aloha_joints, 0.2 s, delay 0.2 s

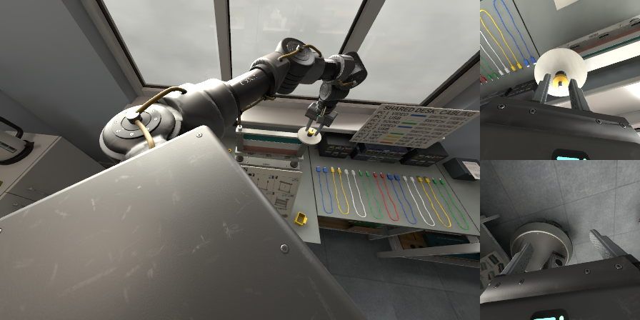R joints 14 48 -117 81 7 -31 149, 59 -402 654, 0 0 -100, -71 -71 1, 110. L joints 89 16 -110 41 -75 14 131, 670 293 1059, 0 0 -100, -25 97 0, 36. Torso joints 925. Base. Head 55 57. Camera 91 57 1608, 32 45 -83, 82 -58 0
[1.548, 0.285, -1.918, 0.719, -1.317, 0.250, 2.292, 0.33, 0.243, 0.837, -2.042, 1.408, 0.127, -0.547, 2.601, 1.00, 0.925, 0.000, 0.000, 0.000, 0.957, 0.988]

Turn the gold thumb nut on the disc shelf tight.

[1.557, 0.284, -1.949, 0.732, -1.300, 0.272, 2.259, 0.00, 0.244, 0.839, -2.042, 1.410, 0.126, -0.548, 2.600, 1.00, 0.925, 0.000, 0.000, 0.000, 0.957, 0.988]
